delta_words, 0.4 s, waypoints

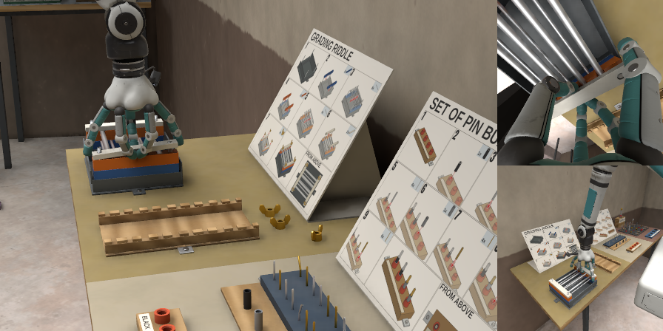R -223 497 1517, 2 100 2, 24 1 -97, 19, tips 0 -19 145, 88 -29 145, 7 15 144, -7 15 145, -89 -29 145. Base. Camera 578, 0 33 94, 100 1 0

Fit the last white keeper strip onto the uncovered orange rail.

R down 9 near 1 tipaway 0 close 2t500499500i501500500m500500501r499500500l500500500 B500500500
